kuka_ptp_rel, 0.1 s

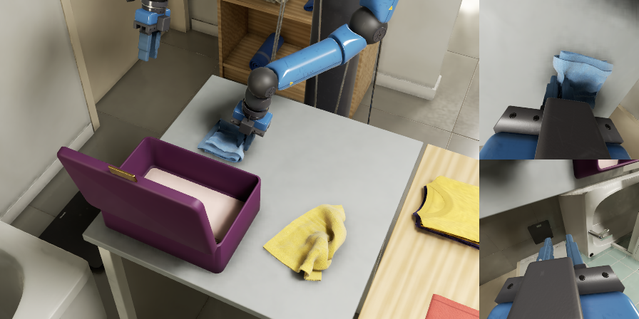R joints 22 -6 126 8 -98 -109, 437 -325 212, 38 0 -92, 92 0 38, 28. L joints -30 7 79 7 -77 36, 442 -26 27, 8 -18 -98, 11 -98 19, 11. Torso joints 774. Base. Camera 1448 541 1225, -58 -34 -74, -50 87 0

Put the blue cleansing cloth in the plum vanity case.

L: PTP_REL {A1 0.05, A2 -0.22, A3 1.61, A4 0.06, A5 -1.25, A6 0.12}
L: GRIP(7.6)
